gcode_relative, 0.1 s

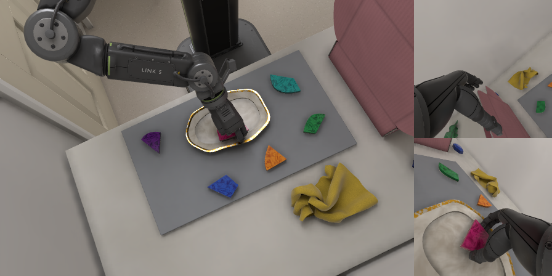R 485 -180 31, 0 0 -100, 98 18 0, 50, tips 12 7 105, 20 71 105, 5 68 106, -9 36 47, -18 35 43. L 558 111 402, 0 0 -100, -100 0 0, 81, tips 13 10 103, 18 -89 104, 3 -90 105, -11 -90 102, -24 -88 86. Base. Camera 715 -275 813, -28 2 -96, 41 91 -10

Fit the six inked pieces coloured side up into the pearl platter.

T1 G91 G1 X0.0 Y0.0 Z0.0 A0.0 B0.0 C0.0 S52.8
T1 M100 (index) 0.0 1.1 0.0
